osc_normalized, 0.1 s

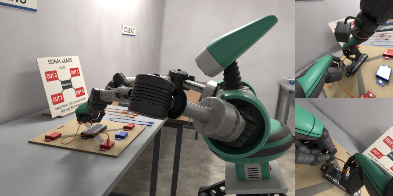R 642 -51 58, 5 2 -100, 100 5 5, 0, tips 18 37 106, 19 55 109, 7 45 62, -10 43 56, -22 42 51. L 594 38 85, 5 -42 -91, -85 46 -26, 0, tips 25 -78 96, 20 -84 125, 6 -45 74, -10 -40 66, -21 -39 59. Base. Camera 122 1085 419, 24 -95 -19, -96 -26 8

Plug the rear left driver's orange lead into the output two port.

[0.000, 0.000, 0.000, 0.000, 0.000, 0.000, 1.00, 0.000, 0.000, 0.000, 0.000, 0.000, 0.000, 0.000, 0.000, 0.000, 0.000, 0.000, 0.000, 0.000, 0.000, 0.000, 0.000, 0.000, 0.000, 0.000, 0.000, 0.000, 1.00, 0.000, 0.000, 0.000, 0.000, -0.015, 0.004, 0.000, 0.000, 0.000, 0.000, 0.000, 0.000, 0.000, 0.000, 0.000, 0.000, 0.000, 0.000]
